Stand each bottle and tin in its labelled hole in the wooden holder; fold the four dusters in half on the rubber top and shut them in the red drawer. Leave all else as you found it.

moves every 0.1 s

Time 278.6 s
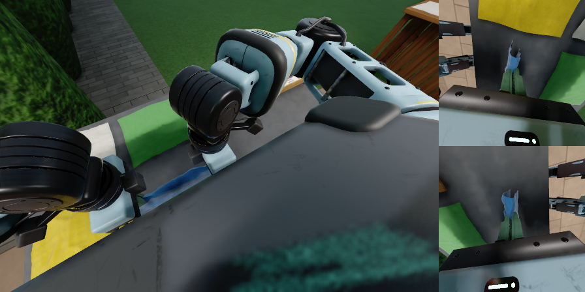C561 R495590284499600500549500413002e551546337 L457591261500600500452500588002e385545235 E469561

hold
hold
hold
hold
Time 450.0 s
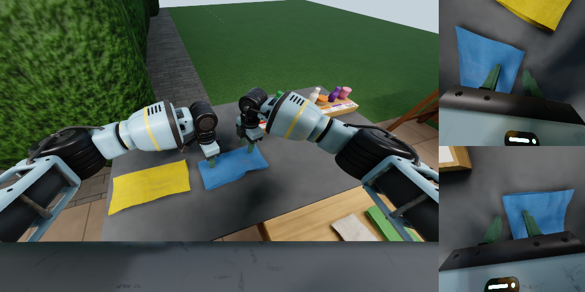C552 R529625344503600495544494410045e584568295 L491626326503600494456506590046e420568294 E500552

hold
R500503499499500500492 L500503499499500499491
R501503498 L501502498
R502503496499500499491 L502502496499500500487
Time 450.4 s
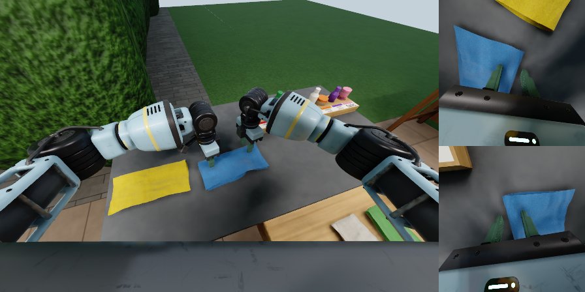C552 R529625344503600495544494410032e584568294 L491626325503600494456506590032e420568294 E500552

R502503495 L503502494
R502502494499500500491 L503501494499500500491
R503502494 L502501495499500499500
R502502495499499499490 L502501496499500499490
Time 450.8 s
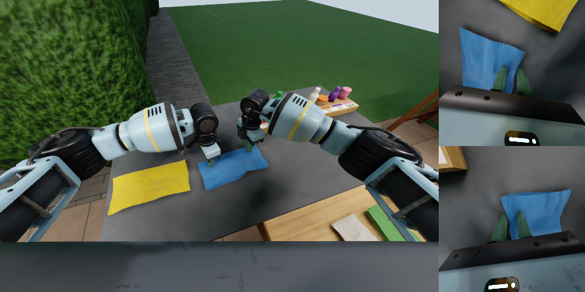C552 R529625343502600495543494410022e585568294 L491626324503600494456506590022e420568294 E500552

R502502496 L502502496
R501502497499500500493 L501502496500500500494
R501502497499500500493 L501502497500500500494
R501502498
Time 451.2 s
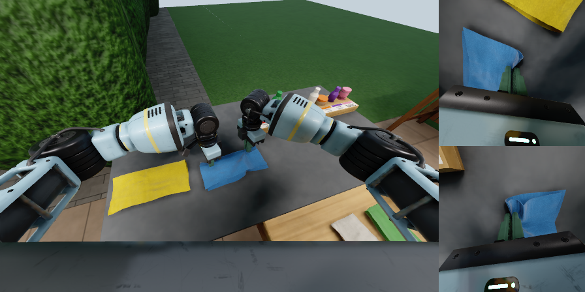C552 R530625341503600494544493411004e586568294 L492626323503600494456506590007e420568294 E500552

hold
hold
R501497498 L500496498
R501490498 L500489497
R501480498501501500495 L500481497500500501500
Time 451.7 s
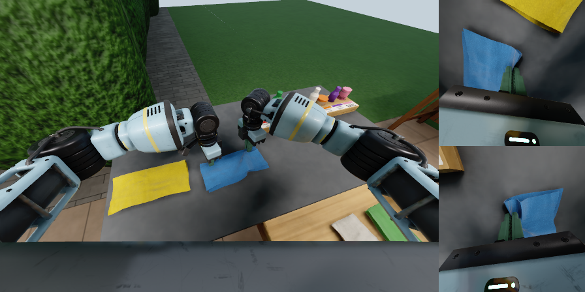C552 R530624341503600494544493411003e587568294 L492624322503600494456507590004e419568294 E500552

R501474497 L501474497500500501495
R501469497501501501500 L501469498501501501500
R500467498501501501500 L498466500
R497466499502502501500 L495466502501502501500
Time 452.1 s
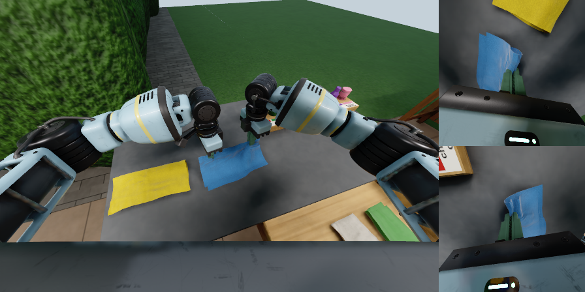C552 R530610340502600496543495410002e590562295 L492610321502600495457505590002e419562296 E500552

R494466499502504501500 L493465504502504501500
R493467498502506501500e500477505 L491467506502506501500
R490468497502507501500e499473505 L488469508502508501500
R487473494502511500500e496474505 L483474509502510501500
